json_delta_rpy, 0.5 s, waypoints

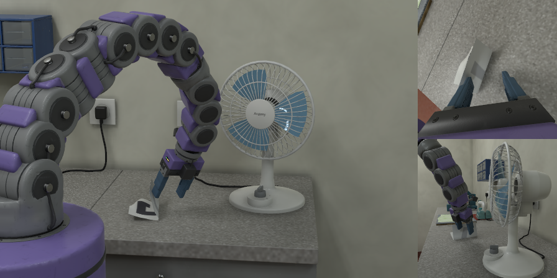R 618 -1 62, 9 46 -89, 84 -52 -18, 64. Base. Camera -923 -821 638, 88 40 -24, 42 -91 0

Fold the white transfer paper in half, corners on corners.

{"arm": {"position": {"x": -0.5, "y": -1.7, "z": 1.8}, "rotation": {"roll": -7.5, "pitch": -2.3, "yaw": 18.9}, "grip": 0.72}, "base": {"forward": 0.0, "left": 0.1, "turn_left": 0.1}}
